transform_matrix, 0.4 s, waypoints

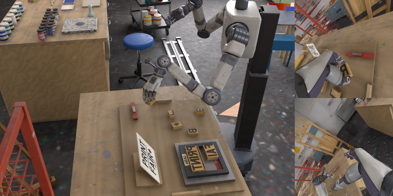R 436 -73 360, 10 98 -14, 93 -15 -35, 96, tips 15 -12 123, 21 106 124, 4 106 125, -13 107 122, -28 104 102. L 519 449 97, 1 0 -100, -51 -86 0, 29, tips 15 -16 125, 15 -76 125, 7 -44 68, -10 -40 60, -21 -40 54. Base. Camera 292 1808 1092, 14 -80 -58, -99 -16 -2
right matrix: 0.365 0.926 0.103 0.436 0.097 -0.147 0.984 -0.073 0.926 -0.349 -0.143 0.360; gripper: 0.096; thumb: 0.015 -0.012 0.123; index: 0.021 0.106 0.124; middle: 0.004 0.106 0.125; ring: -0.013 0.107 0.122; little: -0.028 0.104 0.102
left matrix: 0.861 -0.508 0.005 0.519 -0.508 -0.861 0.001 0.449 0.004 -0.003 -1.000 0.097; gripper: 0.029; thumb: 0.015 -0.016 0.125; index: 0.015 -0.076 0.125; middle: 0.007 -0.044 0.068; ring: -0.010 -0.040 0.060; little: -0.021 -0.040 0.054
base: 0.000 0.000 0.000

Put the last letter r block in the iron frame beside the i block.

right matrix: 0.364 0.926 0.103 0.436 0.098 -0.148 0.984 -0.072 0.926 -0.348 -0.144 0.360
left matrix: 0.771 -0.636 0.003 0.447 -0.636 -0.771 0.000 0.525 0.002 -0.002 -1.000 0.116; gripper: 0.014; thumb: 0.015 -0.028 0.123; index: 0.016 -0.064 0.123; middle: 0.007 -0.044 0.063; ring: -0.010 -0.041 0.057; little: -0.021 -0.041 0.051
